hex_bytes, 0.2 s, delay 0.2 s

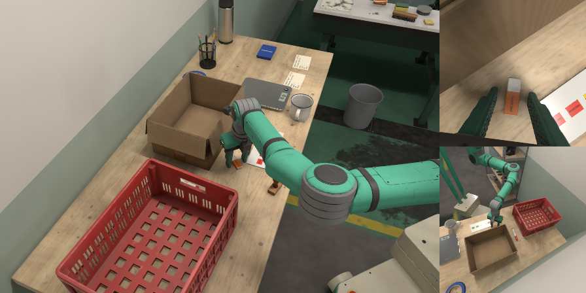R 54 938 821, -7 98 16, 91 0 42, 51. Camera 953, 0 72 69, 100 0 0

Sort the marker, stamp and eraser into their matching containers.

800800800800800800FF9
